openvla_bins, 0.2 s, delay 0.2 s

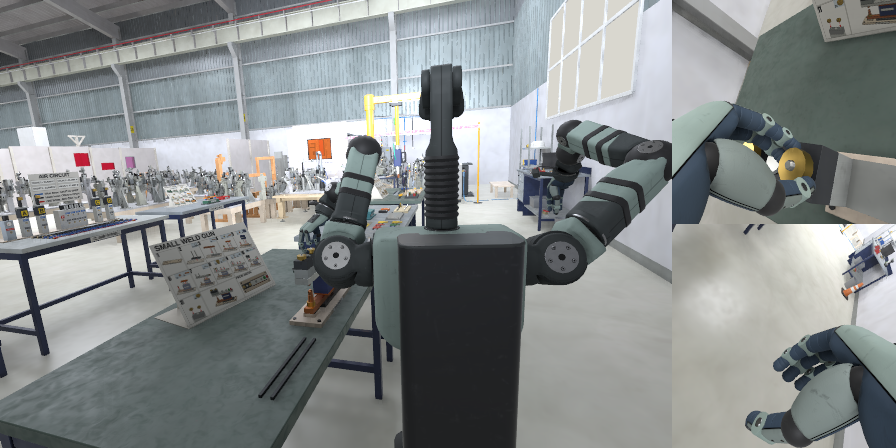R 679 -45 1091, 7 98 19, 33 -21 92, 40, tips 12 13 104, 18 66 105, 4 66 105, -10 67 102. L -81 82 1143, 6 98 19, 84 -15 51, 21, tips 13 -22 104, 20 -56 105, 5 -57 105, -8 -34 53. Base. Camera 518, -6 -98 -19

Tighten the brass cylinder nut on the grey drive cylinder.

128 128 128 128 128 128 129 128 128 128 128 128 128 128 128 128 128 128 128 128 128 128 134 202 142 17 128 130 130 128 127 128 128 128 128 128 128 127 128 128 128
